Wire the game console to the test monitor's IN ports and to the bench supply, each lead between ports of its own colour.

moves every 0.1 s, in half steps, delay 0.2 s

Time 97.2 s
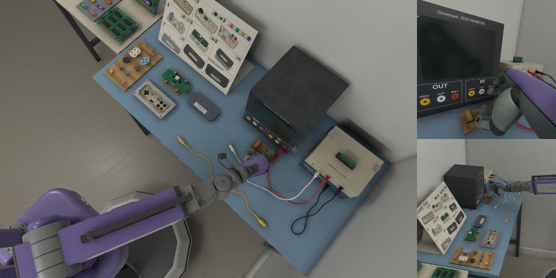C572 R545748316518573566593466512008t517528604i518568605m506536587r491531579l482533570e489716268

R462508493483468523500
R464508495481470523500
R468508495481472525500
R470508497479474525500
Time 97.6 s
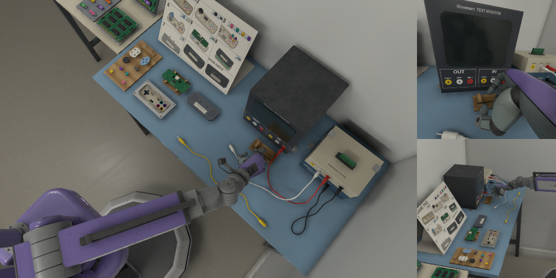C572 R536750315492581559592483536008t517528604i518568605m506536587r491531579l482533570e493711265

R472506499477478525500
R474504499479480521500
R480504499483486517500
R486502499486490513500
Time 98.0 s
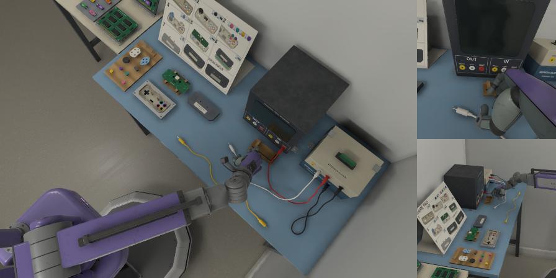C572 R530752314471585543586504551008t517528604i518568605m506536587r491531579l482533570e499706267

hold
hold
hold
R494506506500496500500
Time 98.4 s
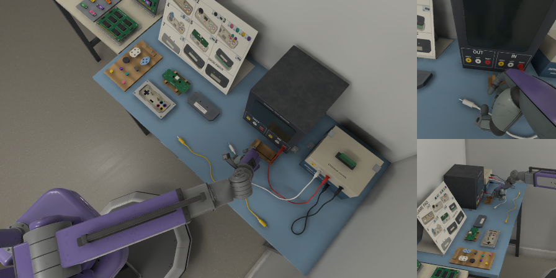C572 R528752314464586537583512554008t517528604i518568605m506536587r491531579l482533570e501704269

R488514512500492500500
R481526523500488500500
R477534529500484500500
R479536529500486500500
R483534521500490500500
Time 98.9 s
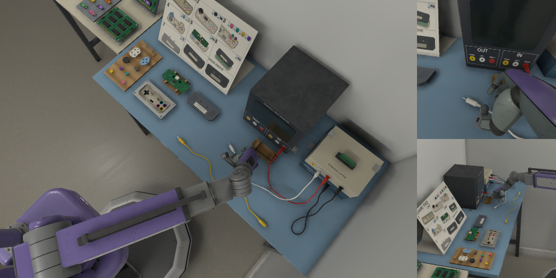C572 R525756317462586534580512559008t517528604i518568605m506536587r491531579l482533570e500708272

R490530512
R494524506
R496518502
R498510500
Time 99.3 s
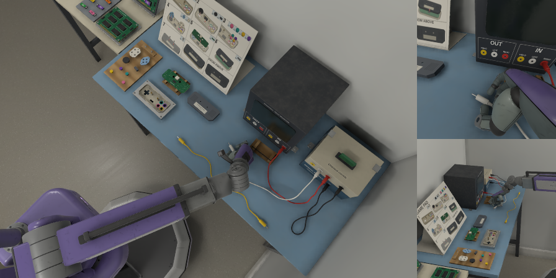C572 R522763321460586532576512564008t517528604i518568605m506536587r491531579l482533570e500713275

R498508500
Rt500504500i499499502
Rt500505500i499498502
hold
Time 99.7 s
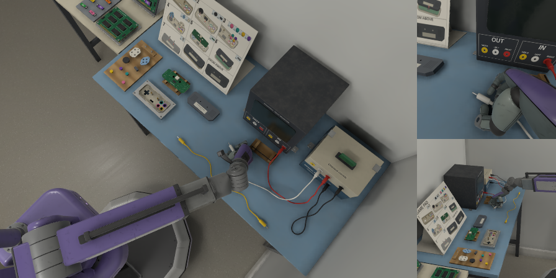C572 R522764321460586532576511563008t517528604i519566603m506536587r491531579l482533570e500714275

Rt500503500i500497502
Ri500497501
Rt500502500i500497501
Rt500502500i500497501
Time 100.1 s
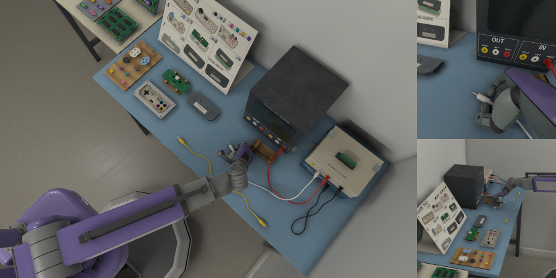C572 R522764321461586532576511563001t517534604i519562603m506536587r491531579l482533570e500714275

Rt500503500i500496500
Rt500500499i500500501
Rt500502498i500499499m500499497r500500497l501499499
Ri500498499m500498496r501499496l501499496
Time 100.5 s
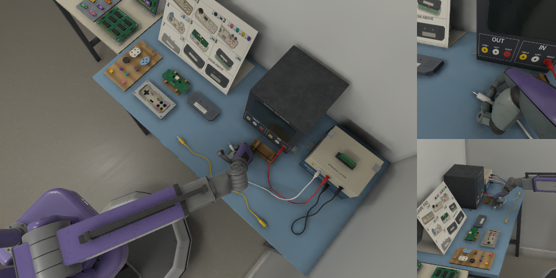C572 R522764321461586532576511564000t517535605i519558604m506536587r491531579l482533570e500714275

Rt501505498i501497499m500498496l502499496
Ri501496498m500498496r501499496l502499496
Rm500498496r500499496l501499496
Rm500498496r500499496l501499496
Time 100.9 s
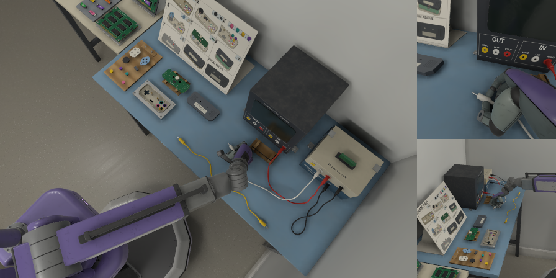C572 R522764321461586532576511564000t518536604i519558603m507535583r491531576l483532566e500714275

Rt500505498i500496498m500499496r500499496l501499496
R498502498500500502500i500495498m500499496r500499496l501500497
R498498498i501495498m500499496r500499496l500500497
R498488500500500502500m500499496r500499496
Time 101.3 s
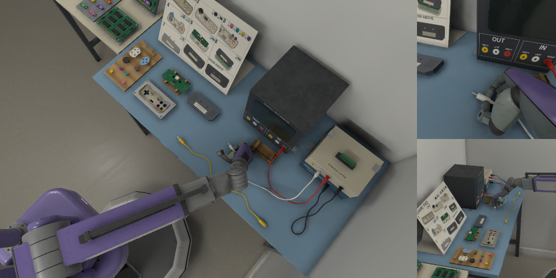C572 R522764321461586532576512564000t518536604i519558603m507533578r491530572l484530562e500714275

R498474500t501505497m500499496r500499496l500500498
R500456498t501504498i500497499m500500497r500500496
R500442498t501502498i500498499m500501499l500501501
R502436498504502498500t501502499m500501502r500501498l500501503
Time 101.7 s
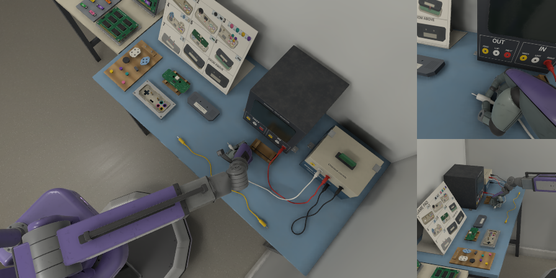C572 R522761321460586531576512564000t517537604i520558603m507532574r491528568l484530558e500710275

R504440498508506494500m500501503r500501500l500500504
R510454496516512487500m500501504r500501501l500500504
R516468493519516483500
R524482493521522479500
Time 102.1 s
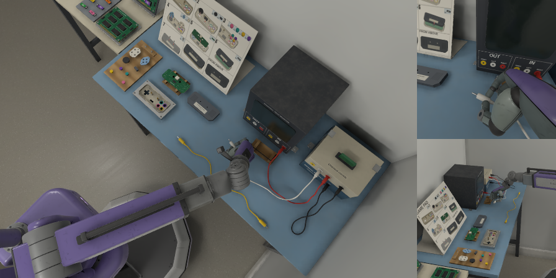C572 R522750321463586535578508562000t518536604i519558604m507533575r492529568l483531560e498702273

R532490497523524477500
R538498499521526475500
R544498500519528475500t500503498i500496498r500500498
R546500502517532477500t500504498m500500498r500500497l501500500
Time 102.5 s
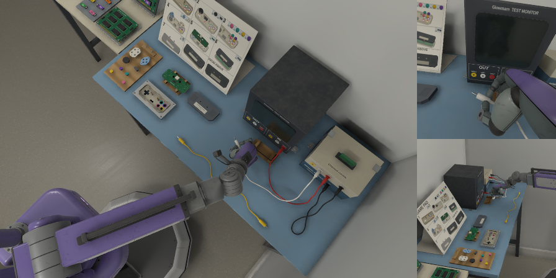C572 R528746321482584552586488550000t518536604i519558604m507533577r492530570l483531561e492706269

R546500504517534477500t500504497i501495497m500500497r500500496l501500499
R544500502515534477500t501505497m500499496l501500498
R540498500513534477500i501495497m500499496r500500496l501500498
R534500497509538482500m500500496r500500496l500500498
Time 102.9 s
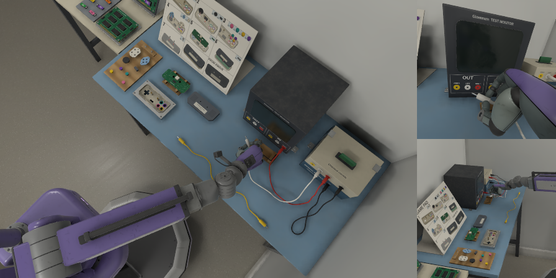C572 R539746322507578563591469528000t517536604i519558603m507533575r492530568l483531560e489712270

R528500497505540484500m500500497
R520502493501540486500r500499497
R516504489502540488500
R511504486500542492500
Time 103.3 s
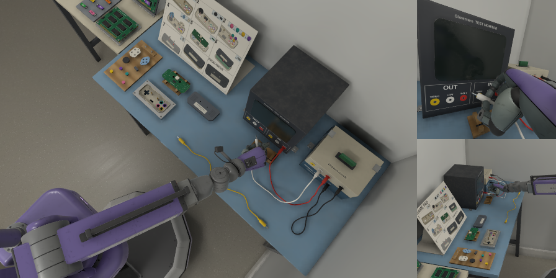C572 R546746321532572562590457503000t518537604i519558603m507533571r492530565l483531557e484717276

R509504484498542496500
R505506482494542500500
R505506482492542502500
R505506482492542504500
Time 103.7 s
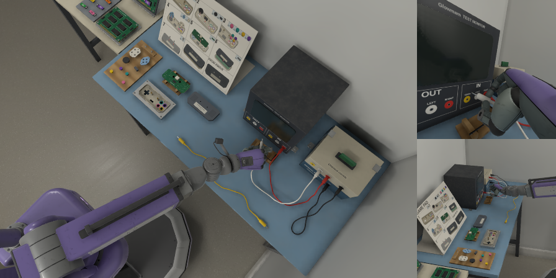C572 R549747318551570549586453478000t518537604i519558603m507533570r492529564l483531557e480719284

R507506484492540506500
R508506488492538510500
R510508490492536512500
R514512499492530510500
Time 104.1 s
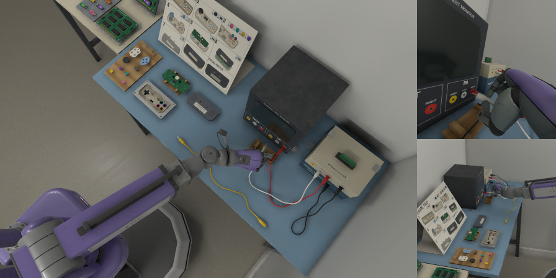C572 R551748313560574530578454457000t518537604i519558603m507533570r492529564l483531557e480718293

R518516507494522508500t500504498l501500500
R521520515496514506500t500503498i501496498
R521520519t500501499i500498499m500500502r499501500l501500502
R517518515m500500504r499501502l501500504
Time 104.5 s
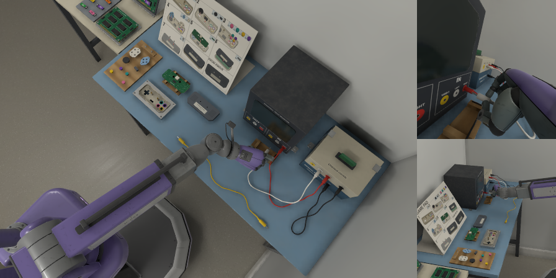C572 R554752314559580515572458445000t518537604i519558603m507533570r492529564l483531557e485719303

R512512512m500501505r499501503l501500505
Rm500501505r500500503l501501505
R502500502
hold
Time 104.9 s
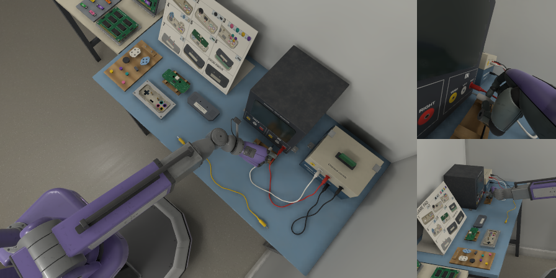C572 R557755316558580514571458444000t518537604i519558604m507533574r492530568l483530560e488721306

hold
R506498504498498502500
R512498508496494504500
R512498512496494504500
R510498510
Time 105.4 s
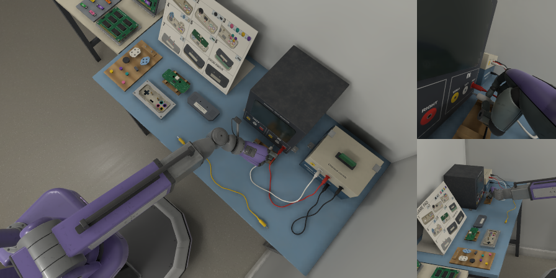C572 R558755317558581514572458445000t518536604i519558604m507533577r492529570l483531562e489721306

R508498510
R506498506
R506498506
R504498504
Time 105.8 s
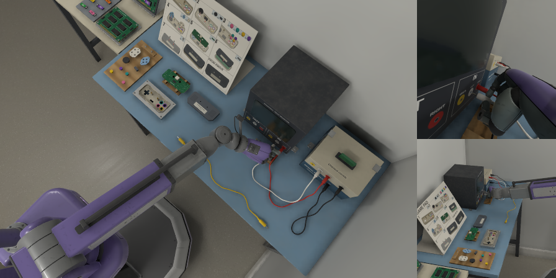C572 R560755319556582514574458447000t518536604i519558604m507533577r492529570l483531562e491720308

R504498504
hold
hold
Ri501496498
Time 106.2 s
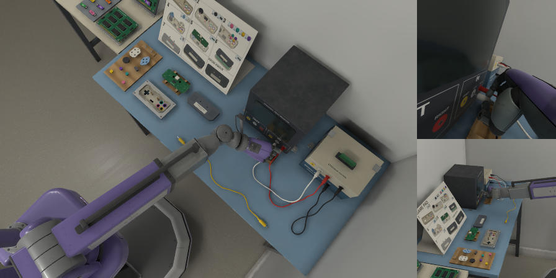C572 R561755320556582514574458447000t518536604i519558604m507533577r492529570l483531562e492720309

Rt500502499r500500498
Rt500503498i501495497m500500498r500500497l501500499
Rt501504498i501495497m500499496r500500496l501500498
Rt501510495i502490494m500499498l501500499
